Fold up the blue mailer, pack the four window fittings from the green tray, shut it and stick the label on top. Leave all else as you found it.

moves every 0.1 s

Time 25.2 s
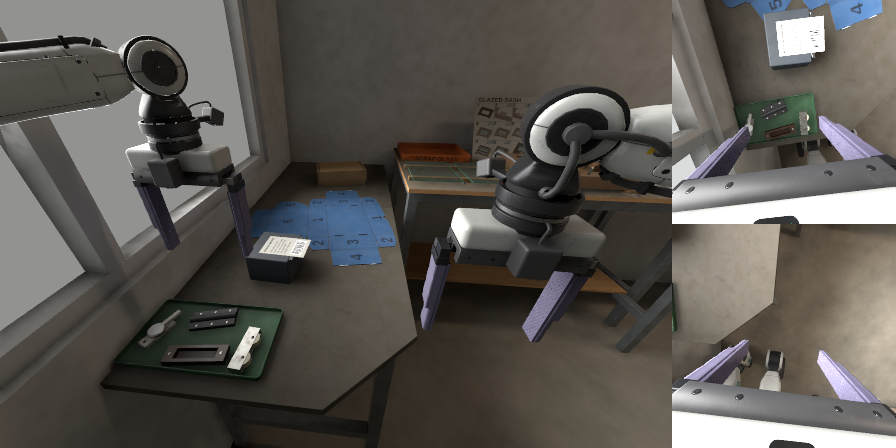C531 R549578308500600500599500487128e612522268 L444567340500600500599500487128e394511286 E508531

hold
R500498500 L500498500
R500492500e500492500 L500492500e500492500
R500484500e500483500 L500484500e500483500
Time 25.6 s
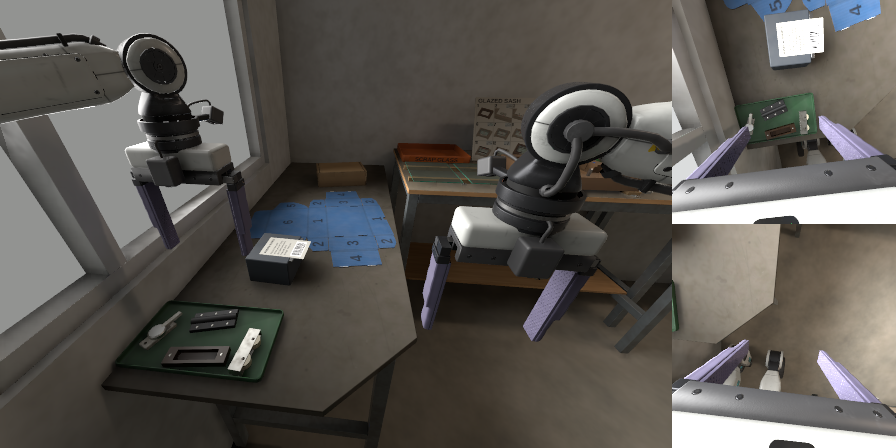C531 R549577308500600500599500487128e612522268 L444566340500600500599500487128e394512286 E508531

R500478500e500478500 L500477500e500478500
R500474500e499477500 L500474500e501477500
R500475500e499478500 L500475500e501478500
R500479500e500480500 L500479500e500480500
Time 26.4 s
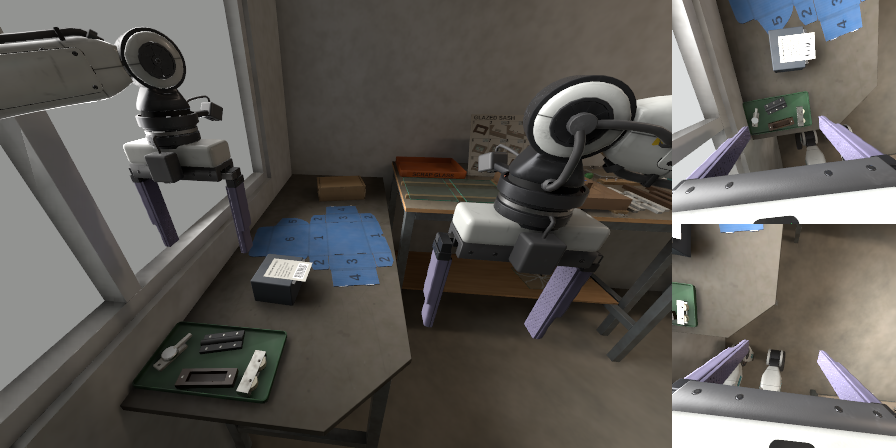C531 R549576308500600500599500487128e612522268 L444565340500600500599500487128e394512286 E508531

R500486500e501483500 L500486500e499483500
R500493500e501489500 L500493500e499489500
L500499500
hold
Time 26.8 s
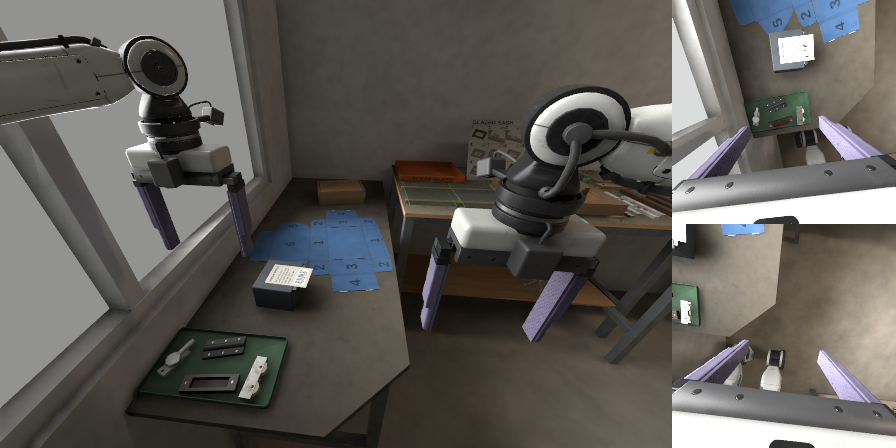C531 R549578308500600500599500487128e612521268 L444567340500600500599500487128e394511286 E508531

hold
hold
hold
B501500496
B503500487
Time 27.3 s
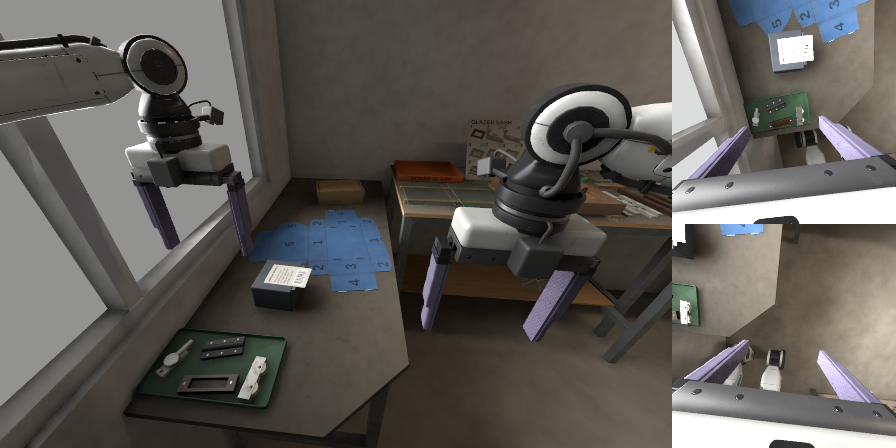C531 R549577308500600500599500487128e612521268 L444567340500600500599500487128e394511285 E508531

B505500476
B507500466
R501500500 L501500500 B509500456
L501500500 B510499447
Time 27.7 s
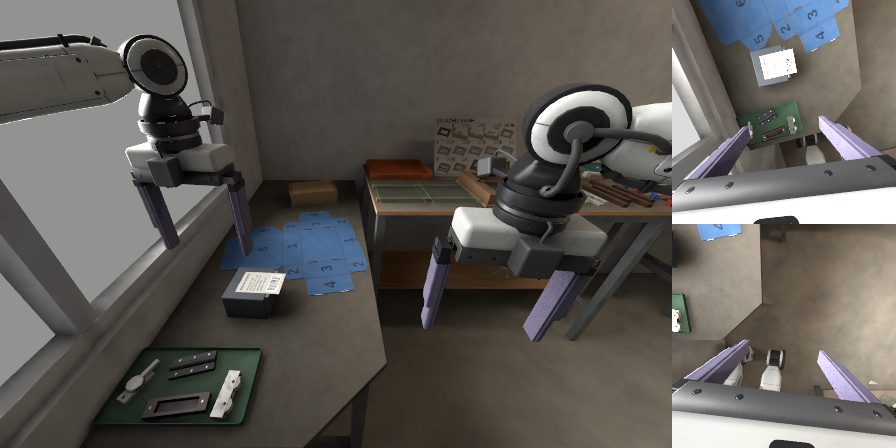C531 R549577308500600500599500487128e611521270 L445567340500600500599500487128e392511283 E508531

L502500501 B512499440
R501500499 B514499434
B515499429
L500500500 B515499425
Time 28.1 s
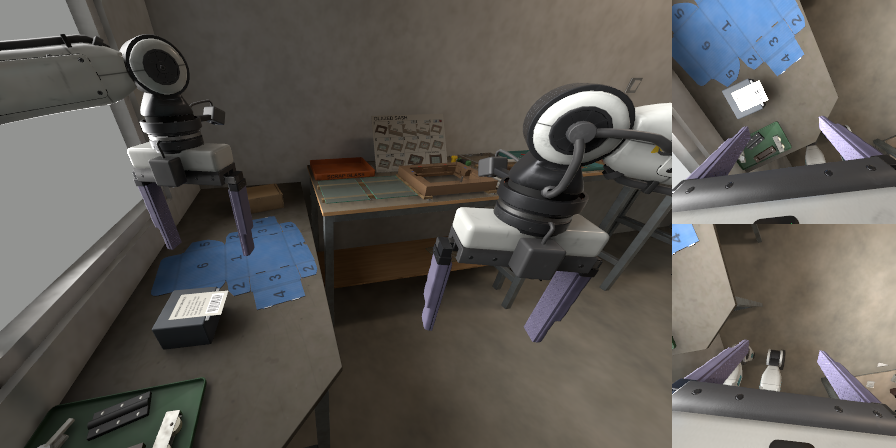C531 R549577308500600500599500487128e610521270 L445567340500600500599500487128e392511282 E508531

B515499423
B515499422
B515499423
B515499426
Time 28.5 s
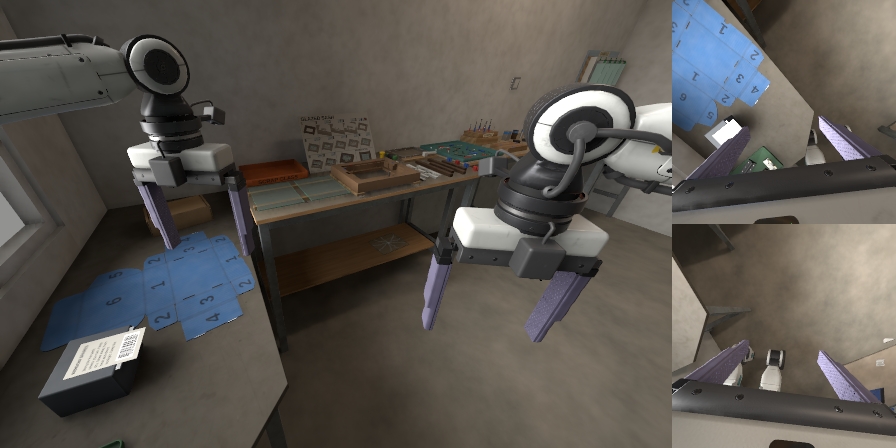C531 R549577308500600500599500487128e610521270 L445567340500600500599500487128e392511282 E508531

B515499430
B513499435
B512499442
B510500450
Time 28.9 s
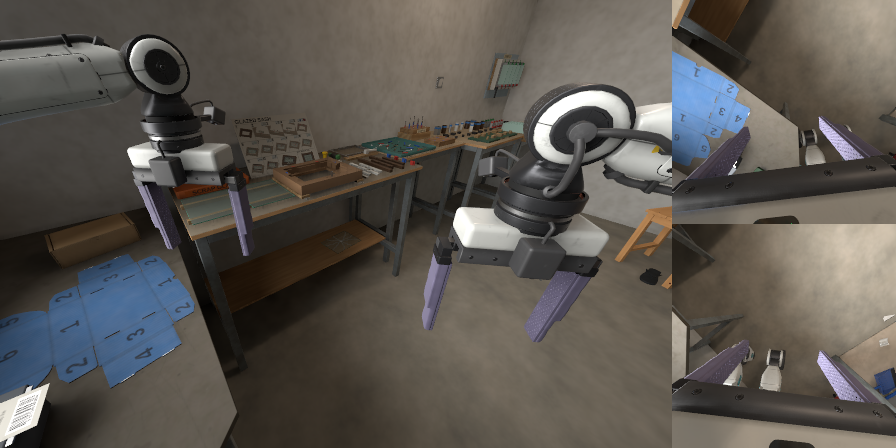C531 R549577308500600500599500487128e611521269 L445566340500600500599500487128e393511283 E508531

B508500459
R499500500 B506500469
L499500499 B504500479
B502500489
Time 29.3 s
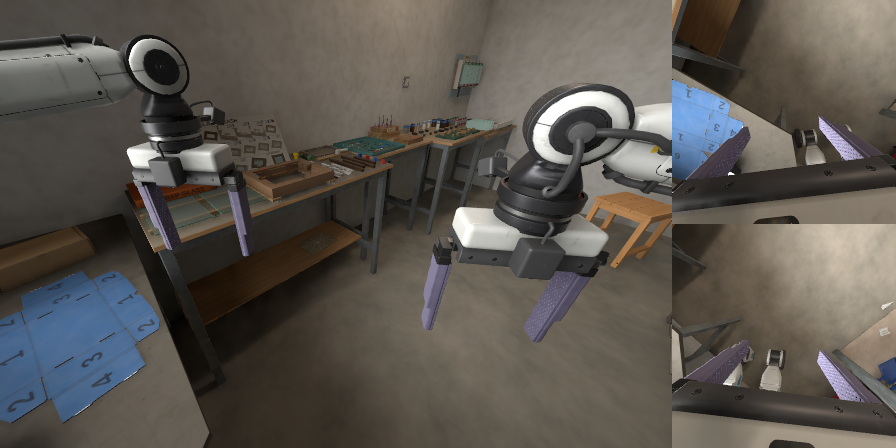C531 R549578308500600500599500487128e612521268 L445567340500600500599500487128e394511285 E508531

R499500501 L498500499 B503500497
B508500501
B516500501
B525500500
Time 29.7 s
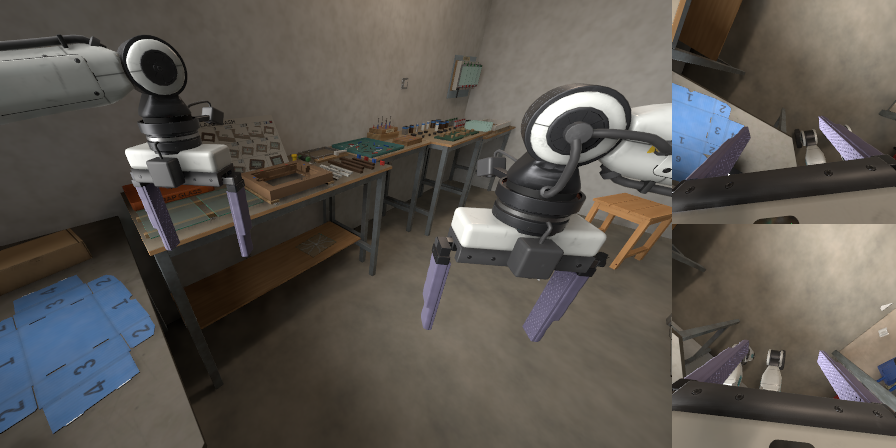C531 R549577308500600500599500487128e612521267 L444566340500600500599500487128e394511285 E508531

B533500499
B540500499
L500500501 B546500500
B552500500
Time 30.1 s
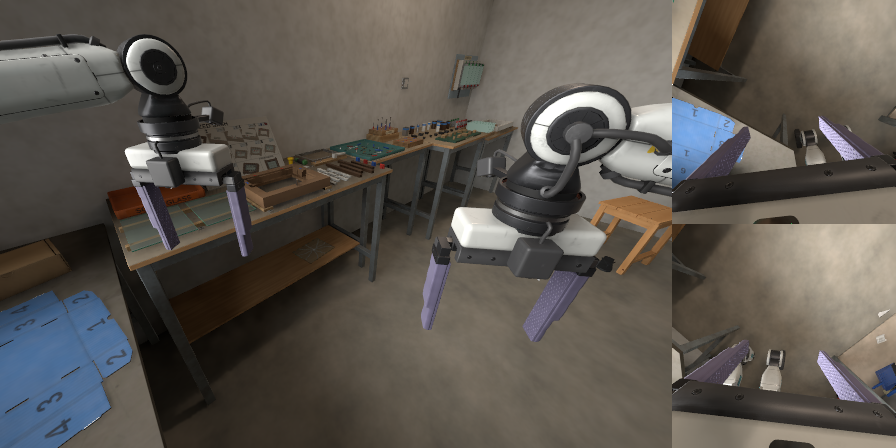C531 R549578308500600500599500487128e611521265 L444566340500600500599500487128e393511283 E508531

B557500500
B561500500
R500500500 B565500500
B567500500
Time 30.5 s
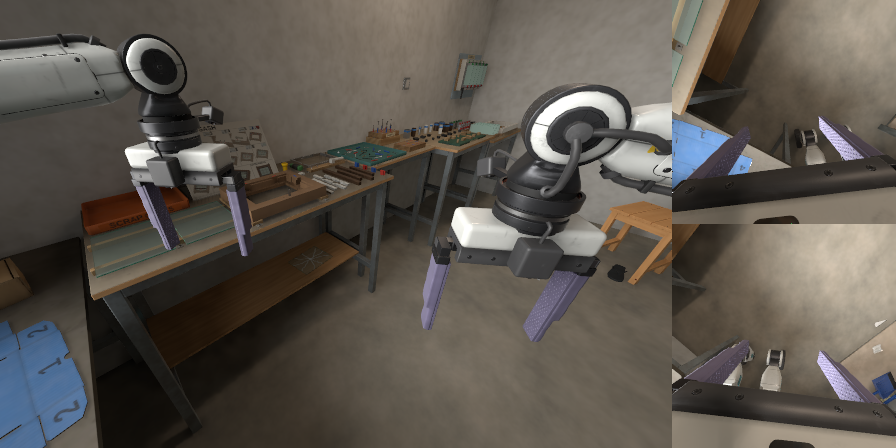C531 R549577308500600500599500487128e611521264 L444566340500600500599500487128e393511282 E508531

B569500500
B569500500
B569500500
B568500500
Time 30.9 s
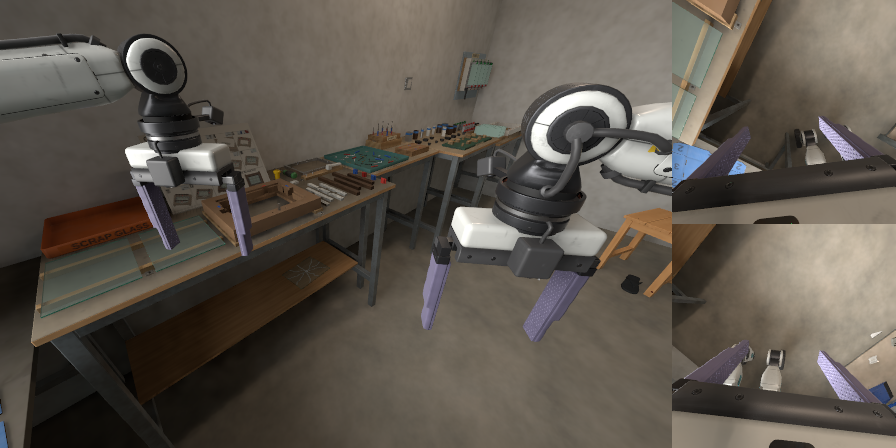C531 R549577308500600500599500487128e611521264 L444566340500600500599500487128e393511282 E508531

B566500500
B563500500
B559500500
B554500499
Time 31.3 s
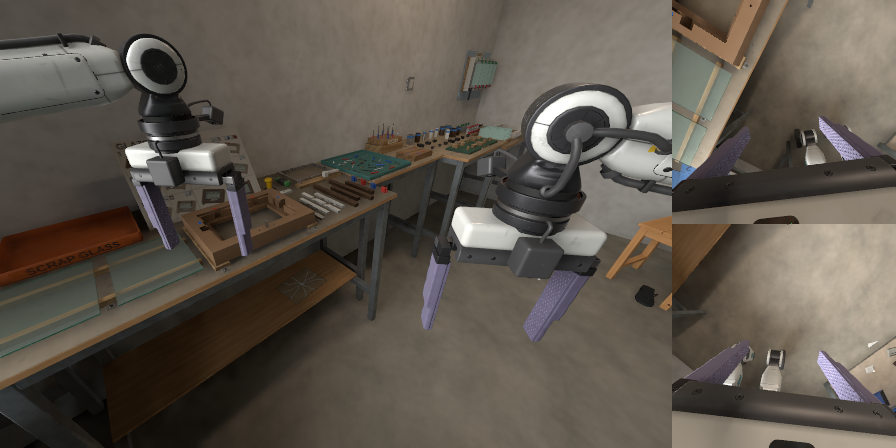C531 R549578308500600500599500487128e611521265 L444567340500600500599500487128e393511282 E508531

B548500499
B541500500
B535500500
B528500500
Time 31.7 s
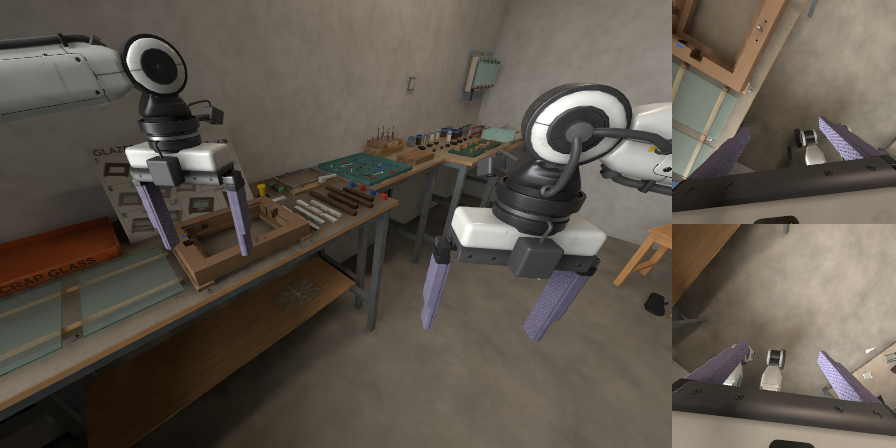C531 R549577308500600500599500487128e612521266 L444566340500600500599500487128e394511284 E508531

B520500500
B512500500
hold
B501500503
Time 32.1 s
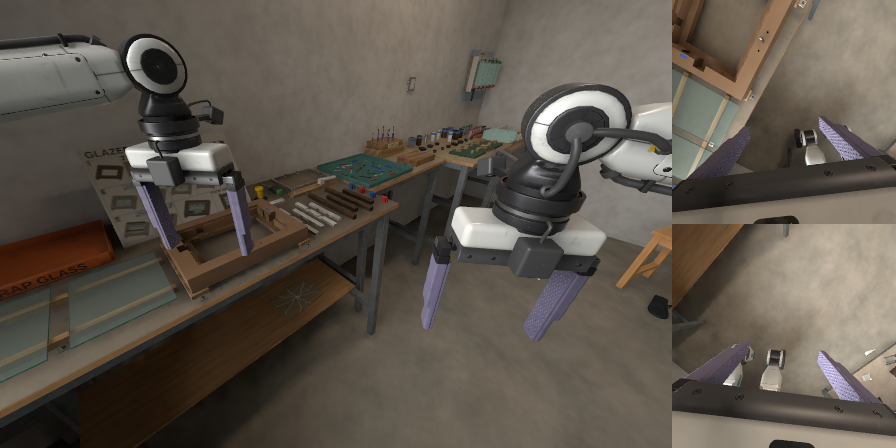C531 R549578308500600500599500487128e612521268 L444566340500600500599500487128e394511286 E508531

B502500508
B504500513
B506500518
B508500523
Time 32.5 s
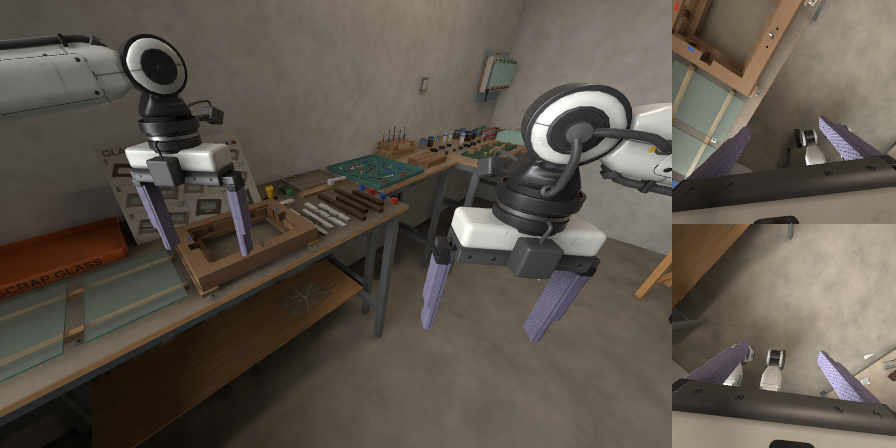C531 R549577308500600500599500487128e612521267 L444566340500600500599500487128e394511286 E508531

R499500500 B509500527
B510500532
L499500500 B512500537
B514500541
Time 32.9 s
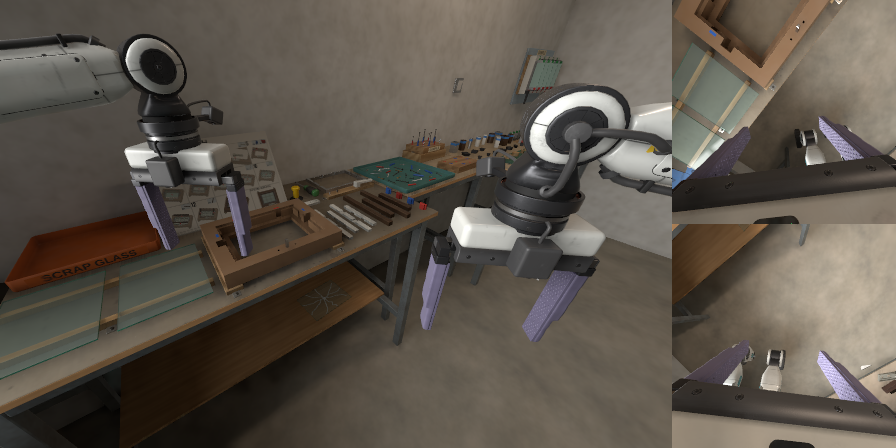C531 R549577308500600500599500487128e612521266 L444566340500600500599500487128e395511287 E508531

B515501545
B516501550
B517501554
B518501557
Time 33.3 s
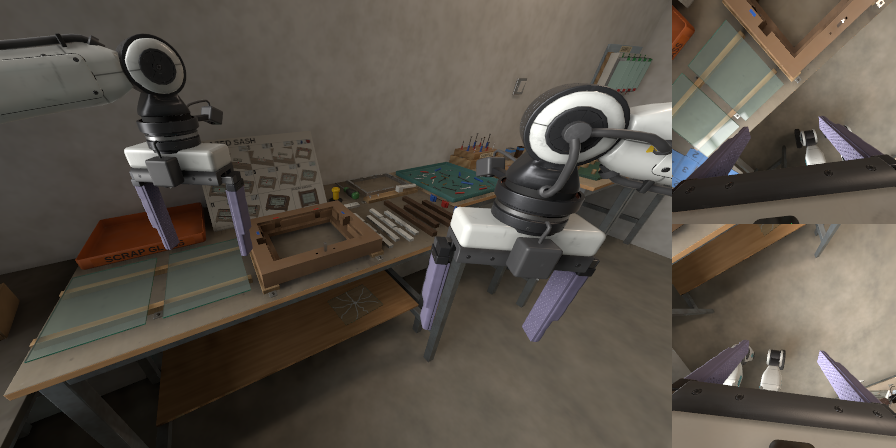C531 R549578308500600500599500487128e613521265 L444566340500600500599500487128e395511287 E508531

R500500501 B519501561
L499500500 B520501565
R499500500 B522501568
B523502570
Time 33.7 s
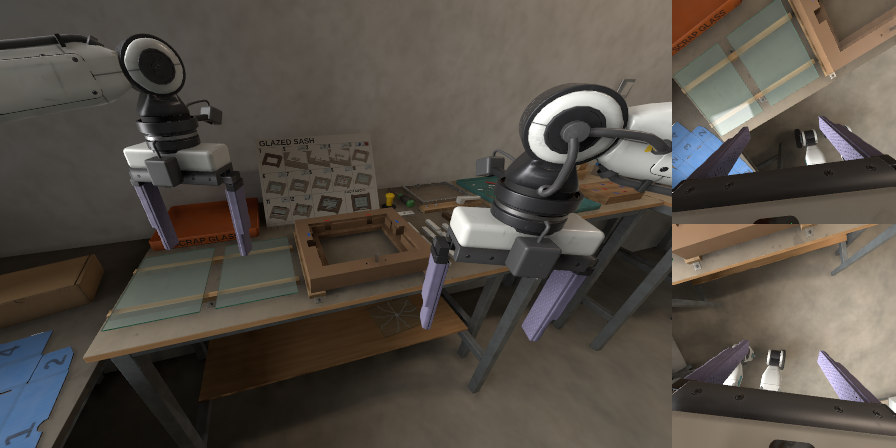C531 R549577308500600500599500487128e613521264 L444566340500600500599500487128e395511287 E508531

B523502573
B524502576
L499500499 B525502578
B525502580
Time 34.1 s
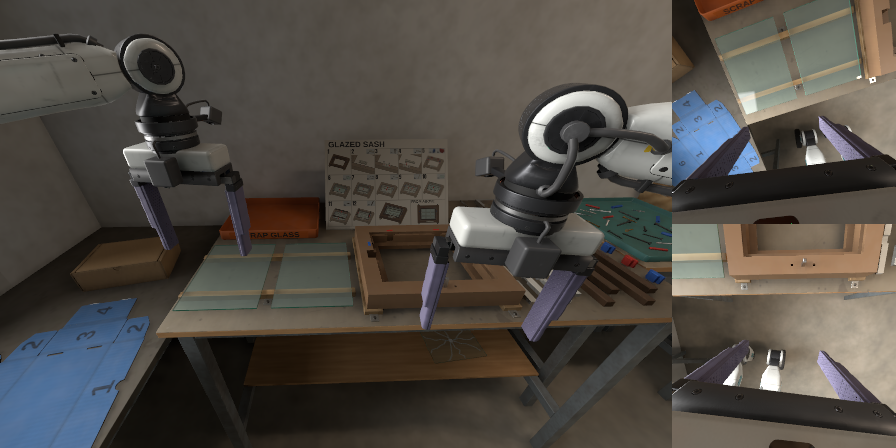C531 R549578308500600500599500487128e613521263 L444566340500600500599500487128e395511287 E508531

B526502581
B526502583
B527502584
B527502584
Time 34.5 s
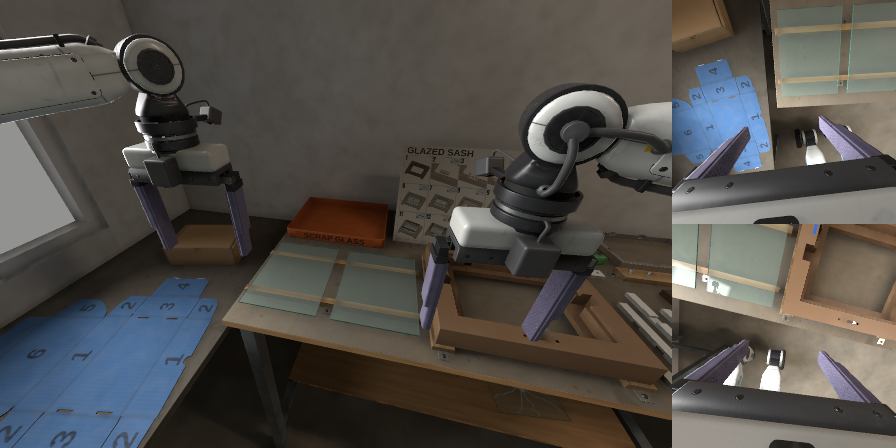C531 R549577308500600500599500487128e613521263 L444566340500600500599500487128e395511287 E508531

B527502585
B527502585
B527502585
B527502584
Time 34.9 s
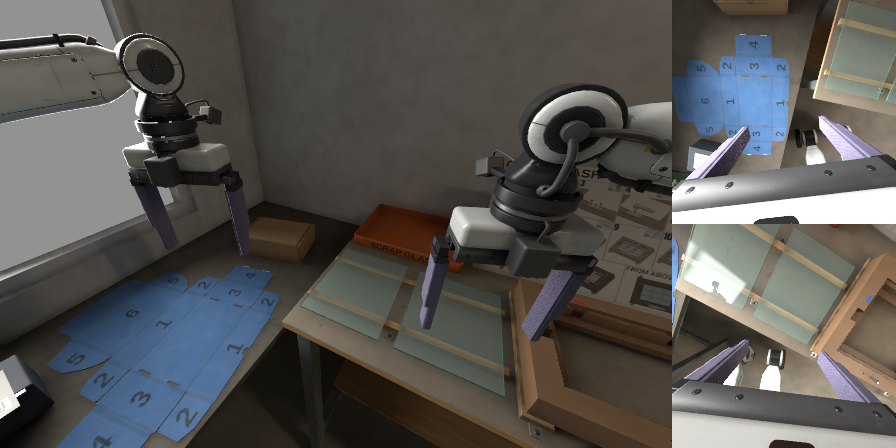C531 R549578308500600500599500487128e613521263 L444566340500600500599500487128e395511287 E508531

B526502584
B526502583
B526502581
B526502579
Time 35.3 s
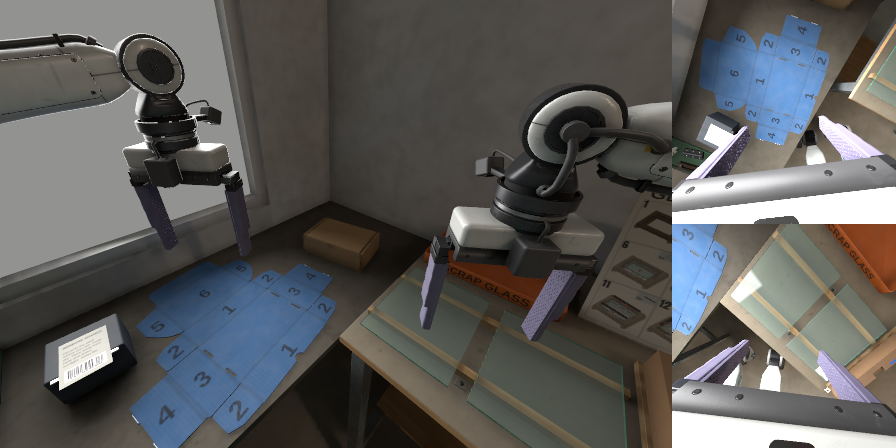C531 R549578308500600500599500487128e613521263 L444566340500600500599500487128e395511287 E508531

B525502578
B524502576
B523501573
B522501570
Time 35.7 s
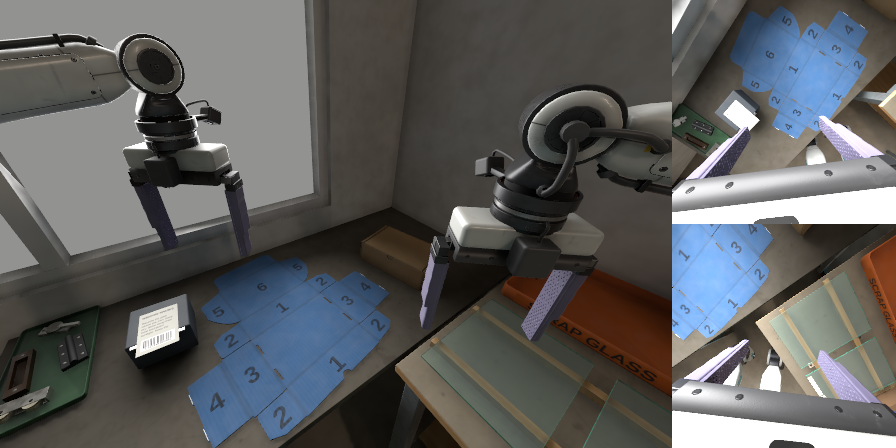C531 R549577308500600500599500487128e613521264 L444566340500600500599500487128e395511287 E508531

L501500500 B521501567
B520502564
B520501561
B519501558
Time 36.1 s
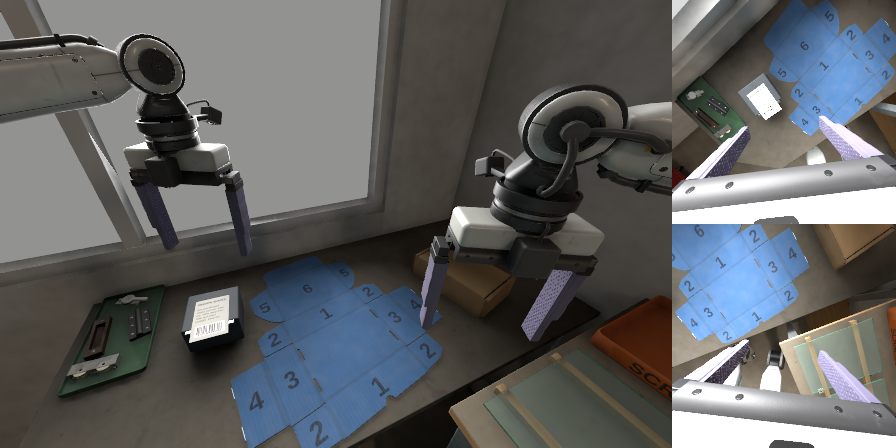C531 R549577308500600500599500487128e613521265 L444567340500600500599500487128e395511287 E508531

B517501554
B515501549
B514500545
B513500541
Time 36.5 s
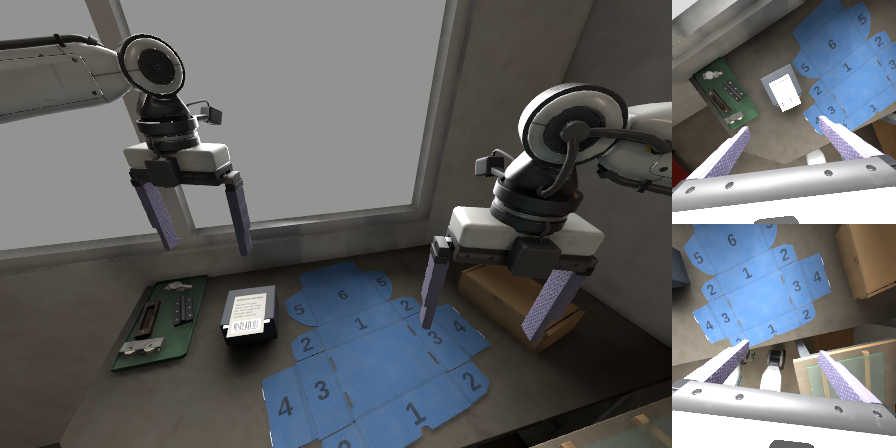C531 R549577308500600500599500487128e612521266 L444566340500600500599500487128e395511286 E508531

R501500500 L501500500 B512500537
B510501532
B509501527
B507500522
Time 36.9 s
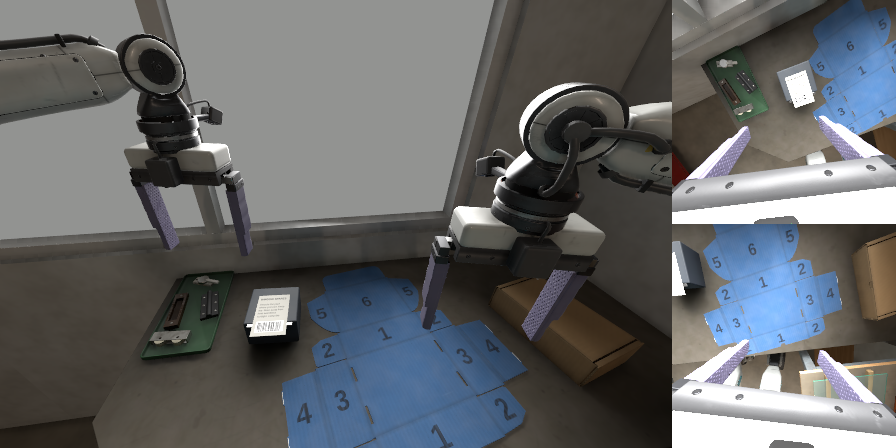C531 R549577308500600500599500487128e612521267 L444567340500600500599500487128e394511286 E508531

L501500500 B506500517
R501500499 B504500512
B502500508
hold
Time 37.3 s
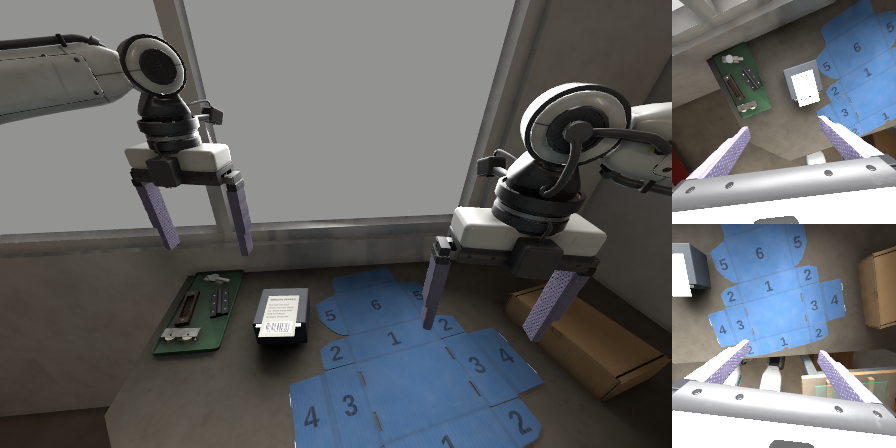C531 R549577308500600500599500487128e612521268 L444567340500600500599500487128e394511286 E508531

hold
hold
L500500501
hold
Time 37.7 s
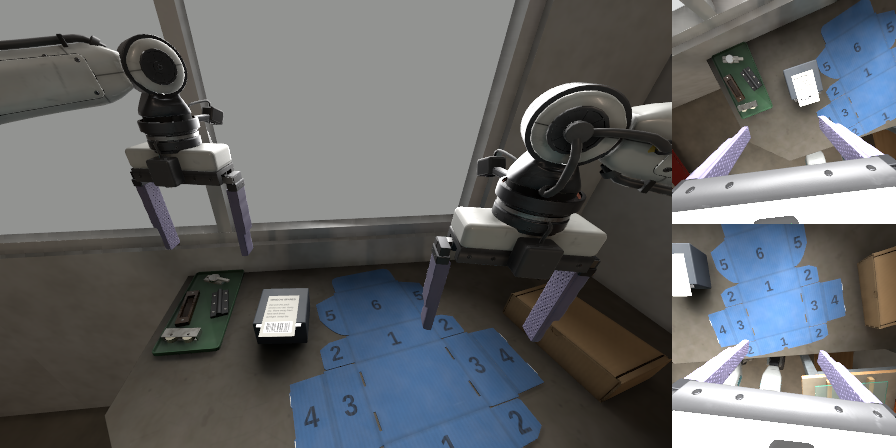C531 R549577308500600500599500487128e612521268 L444566340500600500599500487128e394511286 E508531

hold
hold
E495510
E482535
E467566
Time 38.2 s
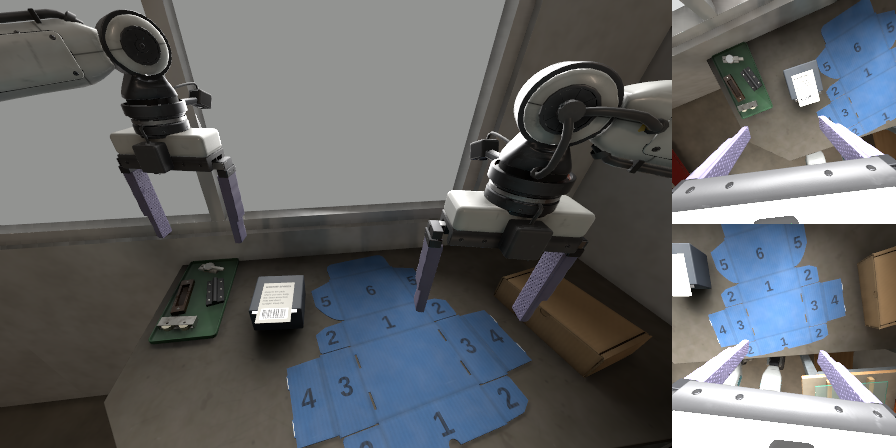C536 R546576311500600500600500491128e610520273 L440565338500600500600500491128e392510282 E505535

E455589
E453593
E462575
hold
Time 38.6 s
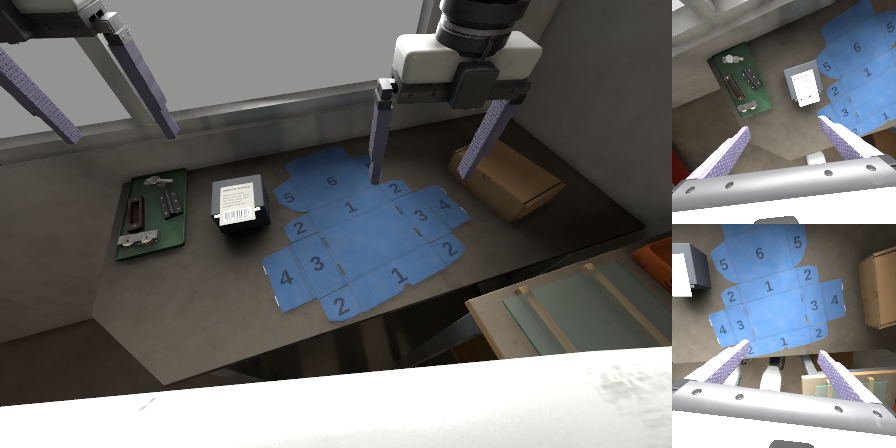C557 R530569322500600500600500510128e600512297 L420558329500600500600500510128e384502265 E495556

hold
hold
hold
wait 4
R500501498499501500500
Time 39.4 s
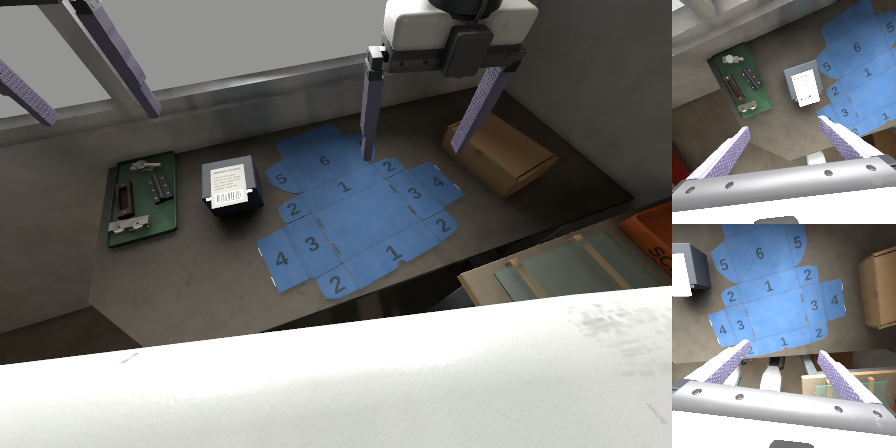C559 R528568323500600500599500512128e598512300 L418557328500600500599500512128e383502263 E493559

R499504495497503501500
R499507491495505501500e502501499
R499510486493507501500e503500498
R498511481490509502500e504501498
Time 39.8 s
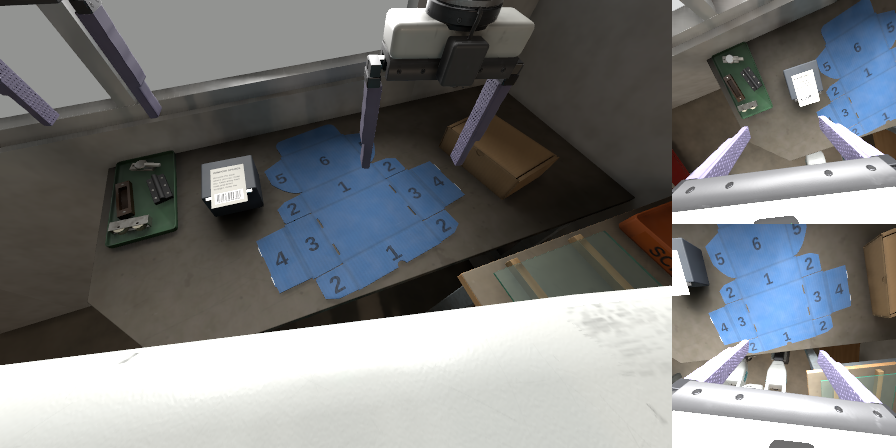C559 R527571319499600493600502505128e599512299 L418557328500600500599500512128e383502263 E493559

R497513477487512503500e505503498
R496514473485516502500e506502497
R495514469483518501500e506502497
R493513466480521501500e508503496
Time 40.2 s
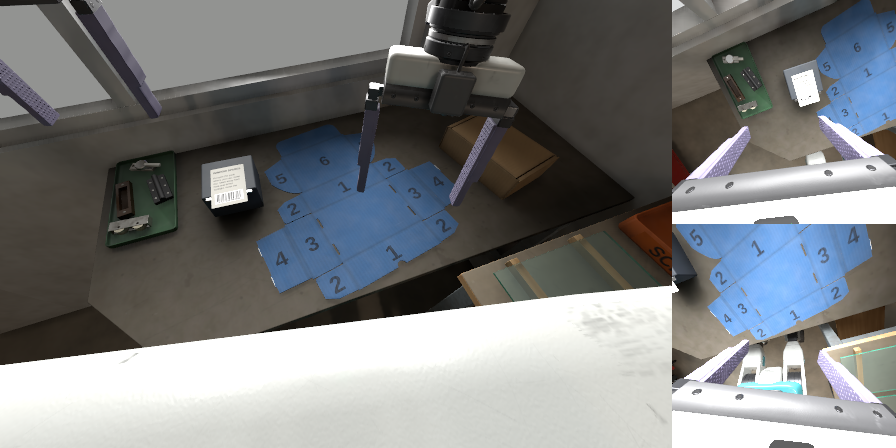C559 R526577307492596472598503481128e601513298 L418557328500600500599500512128e383502263 E493559

R492511464478525500500e508504496
R490508463475528499500e509505495
R488504463472530497500e509505495
R485500465469533495500e510505494
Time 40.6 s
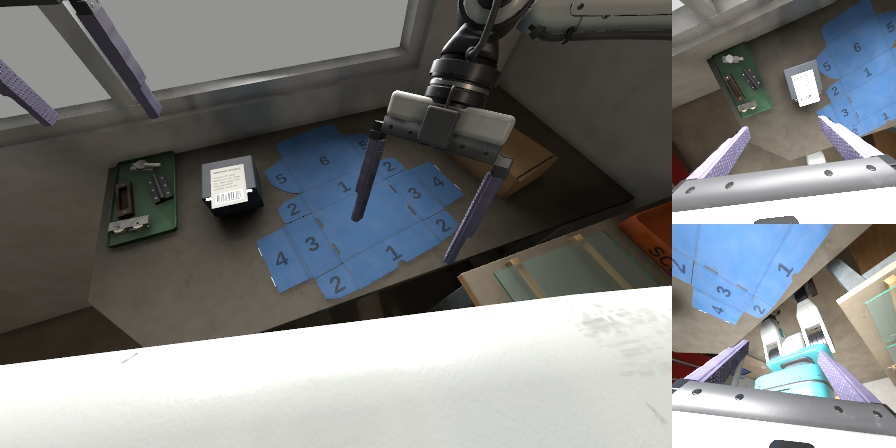C559 R521581291476580445582486444128e605515296 L418557328500600500599500512128e383502263 E493559

R478494472468535495500e510505494
R464485487469537498500e509506495
R447474507474537505500e504504498
R438464527480536510500e501503500
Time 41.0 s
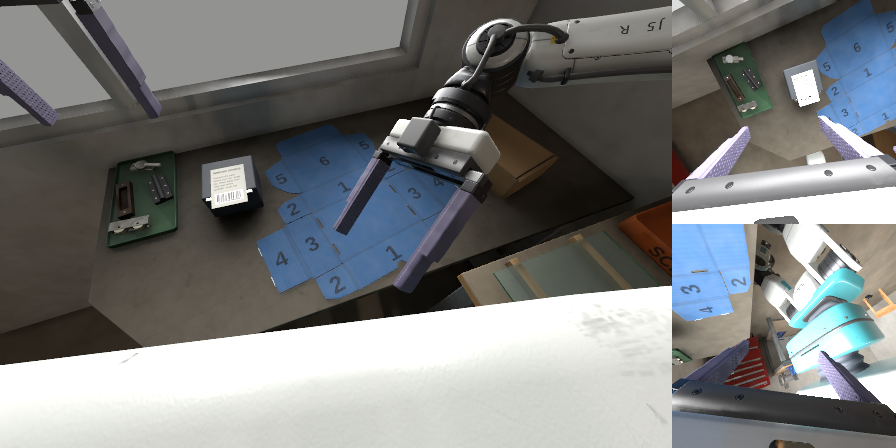C559 R505574285443552437543453423128e608517295 L418557328500600500599500512128e383502263 E493559

R438458543483536511500e499505502
R444457555482538511500e498503502
R454459564480539510500e500503501
R465465571478539508500e501506501
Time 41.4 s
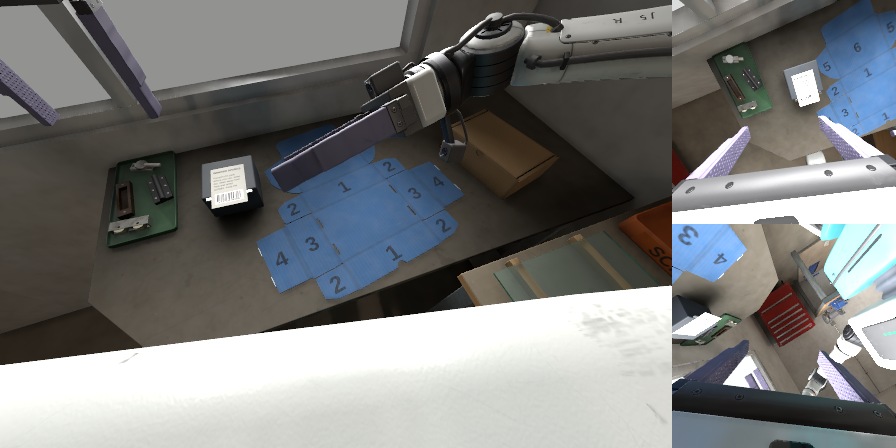C559 R481557308409527468506434426128e607518296 L418557328500600500599500512128e383502263 E493559

R477473576475539507500e499506502
R489483578473539506500e499505502
R501493577471539504500e499506502
R511505572469538502500e499505502
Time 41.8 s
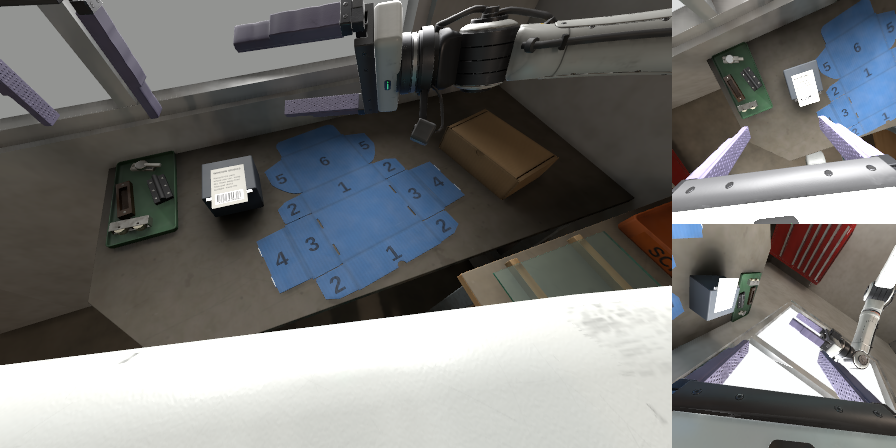C559 R476549341403517516478409465128e606519297 L418557328500600500599500512128e383502263 E493559

R520518565468537501500e499505502
R525526553464535502500e497505503
R522524537456533507500e496507504
R512517519450530514500e493507506
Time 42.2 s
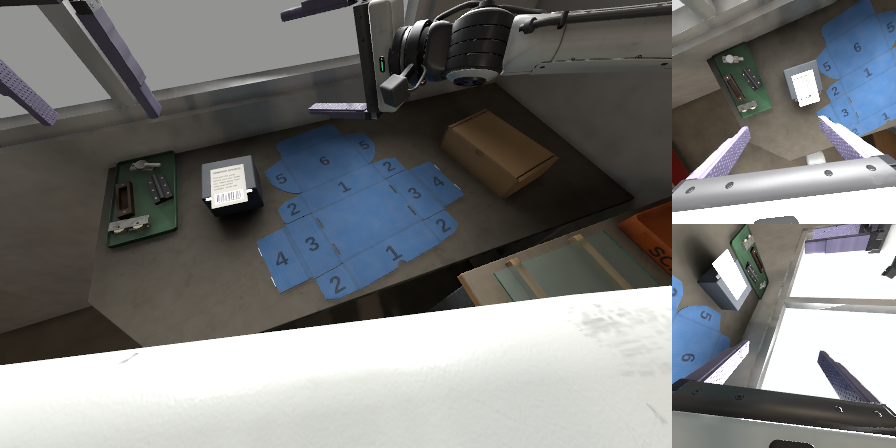C559 R485559364420534549481408534128e605521298 L418557328500600500599500512128e383502263 E493559

R501511504449528519500e492506507
R497508495450526519500e491505507
R499514491451526516500
R509528492455526508500
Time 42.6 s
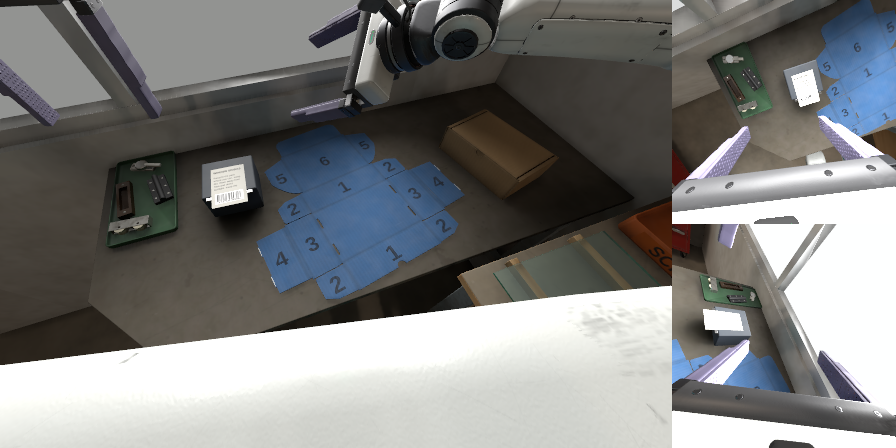C559 R485565363429553547527460587128e601523301 L418557328500600500599500512128e383502263 E493559

R523541497464524497500e491504506
R534546499472521489500e491506506
R538544497477519486500e491506506
R538539493480518485500e492504505
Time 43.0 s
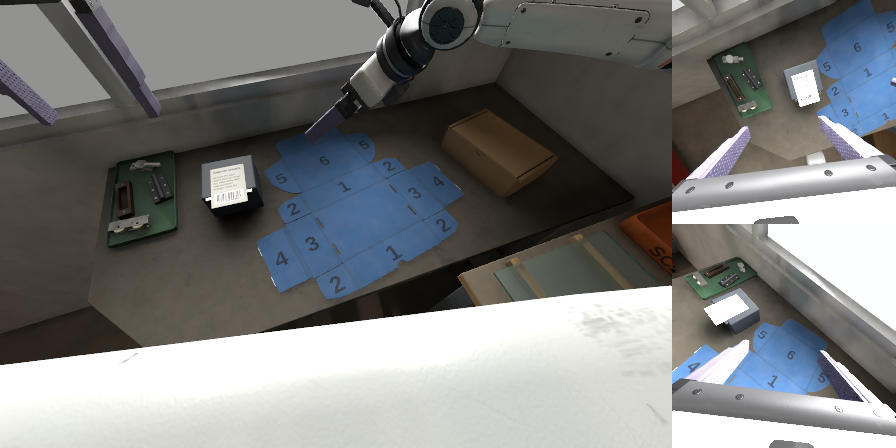C559 R498583362451580536556496583128e598525303 L418557328500600500599500512128e383502263 E493559

R536533489481516485500e492505505
R535528487482515486500e492506505
R532523485484514488500
R529518484486512488500
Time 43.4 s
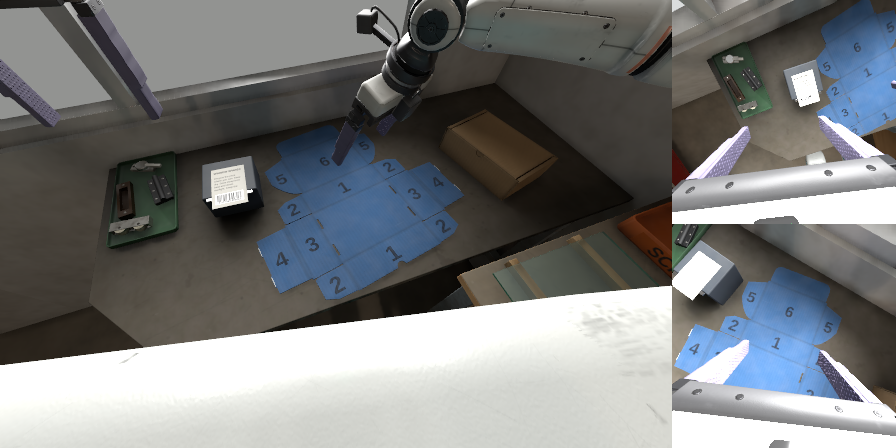C559 R513596356476595521574504568128e595528305 L418557328500600500599500512128e383502263 E493559

R526514485488510489500e494503503
R522510486490509490500e496505502
R519508487491508492500e496503502
R515504489492507493500e496502502
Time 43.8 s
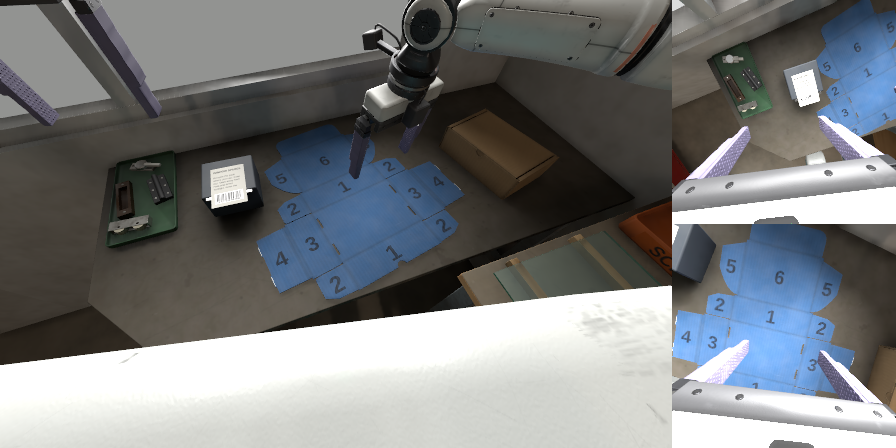C559 R524601350492599507583502556128e593529306 L418557328500600500599500512128e383502263 E493559

R512503490494505494500
R509503493496504495500
R507502496497502497500
R503500498
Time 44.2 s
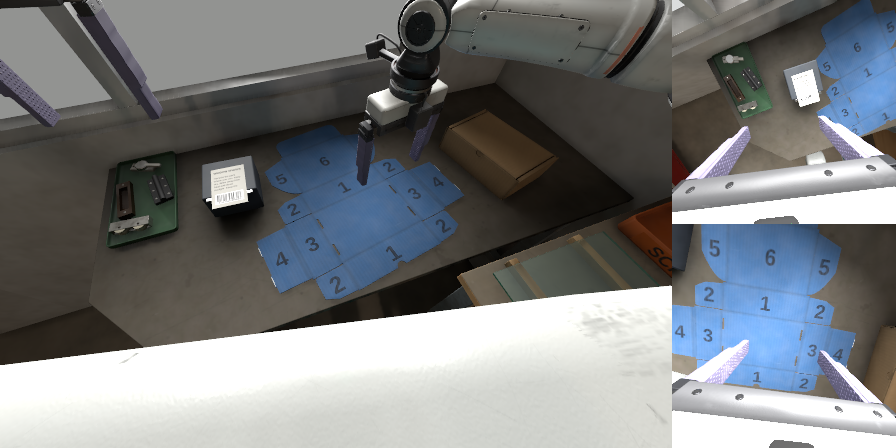C559 R528602347500600500586500550128e592530307 L418557328500600500599500512128e383502263 E493559

hold
hold
hold
R500505500500501500489 L506509500500498500460
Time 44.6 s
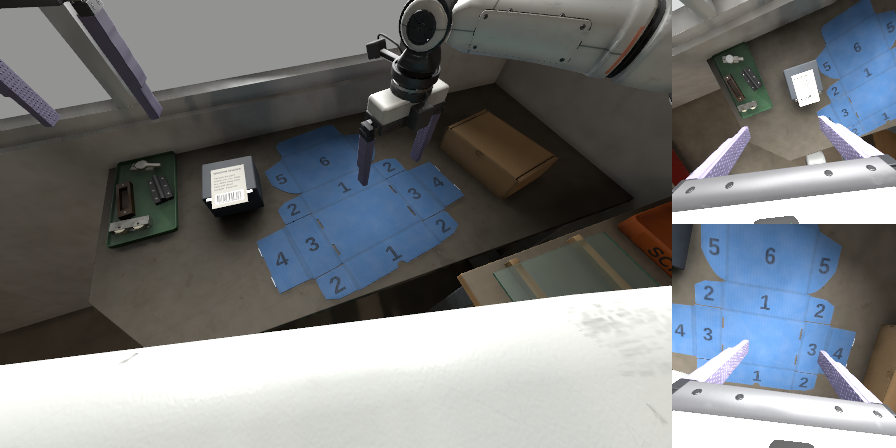C559 R528602347500600500586500550128e592530307 L419558328500600500599500513128e383502263 E493559

R500510500500501500462 L513519501500497500460
R500517501 L522533502500495500460
R500522501 L529545503500492500460
R500525500 L534552503500491499460e509512517
